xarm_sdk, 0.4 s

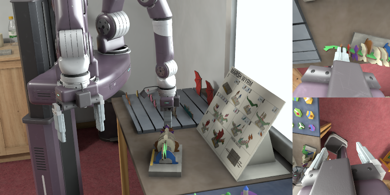R 166 -440 288, 0 0 -100, -71 -71 0, 94. L 287 98 72, 1 0 -100, 14 -99 0, 4. Base. Camera 553 -1306 719, -23 91 -35, 97 23 -4
right.set_servo_cartesian([165.6, -440.1, 287.9, -179.9, -0.1, -44.8])
right.set_gripper_position(850)
left.set_servo_cartesian([286.7, 97.5, 71.9, -179.9, -0.4, 8.1])
left.set_gripper_position(39)
base.move(0.0, 0.0, 0.0)

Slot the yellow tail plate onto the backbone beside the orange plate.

right.set_servo_cartesian([165.6, -440.1, 287.7, -180.0, -0.2, -44.8])
left.set_servo_cartesian([286.2, 97.4, 75.6, -179.9, -0.4, 8.1])
left.set_gripper_position(175)
base.move(-0.2, -0.1, 0.0)
